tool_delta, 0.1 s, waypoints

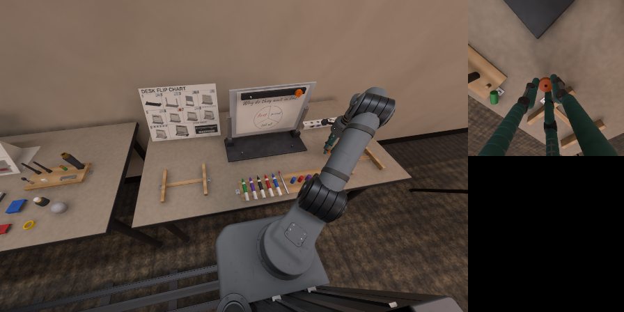R 518 681 564, 0 100 0, -18 0 98, 29. Base. Camera 734, 0 79 61, 100 0 0

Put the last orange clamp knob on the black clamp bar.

R548513437482491488471 B500500500
